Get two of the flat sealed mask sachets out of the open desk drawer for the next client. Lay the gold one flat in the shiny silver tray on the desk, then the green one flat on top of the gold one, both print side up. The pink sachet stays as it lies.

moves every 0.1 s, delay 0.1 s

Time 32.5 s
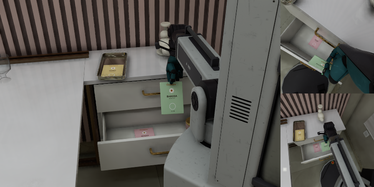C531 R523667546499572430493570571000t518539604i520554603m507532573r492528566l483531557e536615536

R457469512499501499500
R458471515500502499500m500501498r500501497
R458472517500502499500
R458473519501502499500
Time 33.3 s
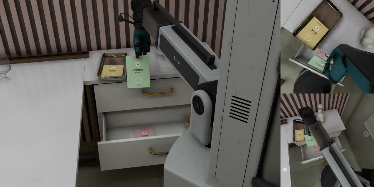C531 R487643562499573432500568573000t518539604i520554603m507533570r492529564l483531556e503594553

R457478520502503499500
R457481521503503498500
R459485521505503498500
R467490517506504498500
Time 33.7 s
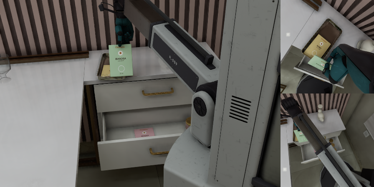C531 R470636571498577436505564577000t518539604i520554603m507533570r492529564l483531556e485585561

R478496512506504497500
R488499507504502498500
R495500502502501500500
hold
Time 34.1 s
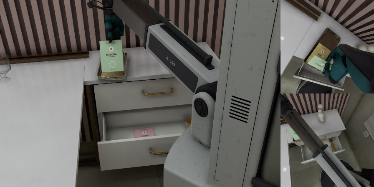C531 R464634575498580441510559580000t518539604i520554603m507533570r492529564l483531556e478583562

hold
hold
R499505502499502502500
R497510502498504504500
R497514501498503503500
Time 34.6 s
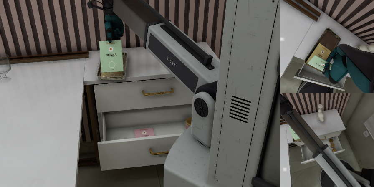C531 R464636575495580440510560579000t518539604i520554603m507533570r492529564l483531556e480586562

R499514501
R500511501
R500508500
R500504500
